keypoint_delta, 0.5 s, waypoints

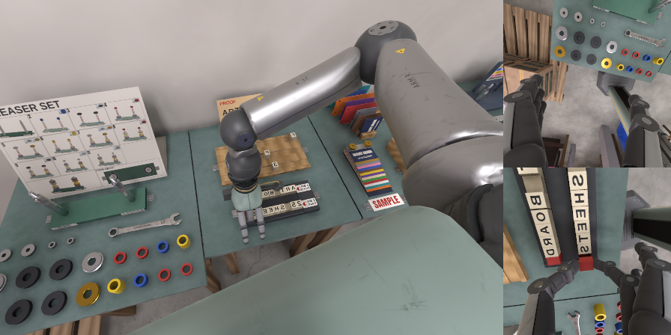R -11 629 265, 2 100 -7, 24 -8 -97, 17, tips 0 -19 144, 23 77 145, 0 15 146, -23 79 145. L -523 335 25, 0 100 0, 92 0 39, 126, tips 0 76 145, 23 -74 147, 0 -74 147, -23 -74 147. Base. Head -23 56. Camera 1511, 0 83 56, 100 0 0

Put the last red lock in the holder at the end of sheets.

R502517500503499486496502515t500511496i500500500m500486495r500499500 L500500500500500500500500500 B500500500 E501500
